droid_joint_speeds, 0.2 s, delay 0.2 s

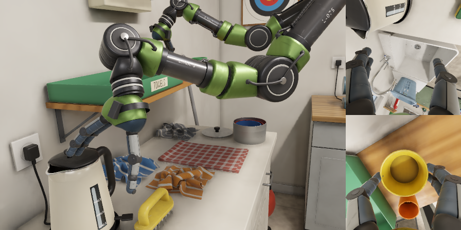R joints -17 52 69 -157 84 -54, 776 6 399, 27 -10 -96, -35 -94 0, 90, tips 0 -53 146, 12 54 147, -12 54 147. L joints 41 36 75 -30 -112 -45, 532 686 250, 33 34 -88, -94 6 -33, 126, tips 0 75 145, 12 -74 147, -12 -74 147. Torso joints 825. Base. Camera 176 1068 482, 44 -86 -26, -89 -44 -5

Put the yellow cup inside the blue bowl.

[0.00, 0.00, 0.01, 0.00, 0.01, 0.00, 0.41, 0.000, 0.000, 0.000, 0.000, 0.000, 0.000, 0.000, 0.000, 0.000, 0.00, 0.00, 0.00, 0.00, 0.00, 0.00, 0.00, 0.000, 0.000, 0.000, 0.000, 0.000, 0.000, 0.000, 0.000, 0.000, 0.000, 0.000, 0.000, 0.00]
